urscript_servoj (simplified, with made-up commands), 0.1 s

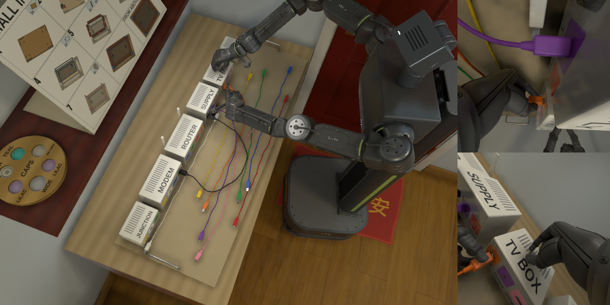R joints 88 49 -117 85 41 -27 68, 639 -264 94, 18 3 -98, 98 12 18, 1, tips 12 30 104, 13 51 105, 5 37 62, -8 33 55, -18 33 50. L joints 61 -19 -69 12 111 -47 125, 596 -203 49, 38 -92 -8, 38 8 92, 0, tips 4 -32 102, 13 -51 106, 6 -38 52, -9 -36 47, -18 -35 43. Torso joints 766. Base. Camera 549 707 1397, 1 -41 -91, -100 -8 3
right: servoj([1.5363, 0.8513, -2.0346, 1.4827, 0.7159, -0.4740, 1.1885])
right: rq_move(250)
right: set_thumb([0.012, 0.030, 0.104])
right: set_index([0.013, 0.051, 0.105])
right: set_middle([0.005, 0.037, 0.062])
right: set_ring([-0.008, 0.033, 0.055])
right: set_little([-0.018, 0.033, 0.050])
left: servoj([1.0576, -0.3347, -1.2123, 0.2096, 1.9435, -0.8277, 2.1842])
left: rq_move(255)
left: set_thumb([0.004, -0.032, 0.102])
left: set_index([0.013, -0.051, 0.106])
left: set_middle([0.006, -0.038, 0.052])
left: set_ring([-0.009, -0.036, 0.047])
left: set_little([-0.018, -0.035, 0.043])
set_torso([0.766])
set_base([0.000, 0.000, 0.0000])

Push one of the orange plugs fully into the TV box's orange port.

right: servoj([1.5101, 0.8415, -2.0323, 1.4599, 0.6946, -0.4625, 1.2008])
right: rq_move(172)
right: set_thumb([0.009, 0.005, 0.106])
right: set_index([0.013, 0.050, 0.105])
right: set_middle([0.005, 0.037, 0.061])
right: set_ring([-0.008, 0.034, 0.055])
right: set_little([-0.017, 0.033, 0.050])
left: servoj([1.0605, -0.3370, -1.2277, 0.2111, 1.9632, -0.8121, 2.1779])
left: rq_move(251)
left: set_thumb([0.005, -0.031, 0.102])
left: set_index([0.013, -0.053, 0.106])
set_torso([0.763])
set_base([0.000, 0.000, -0.0003])
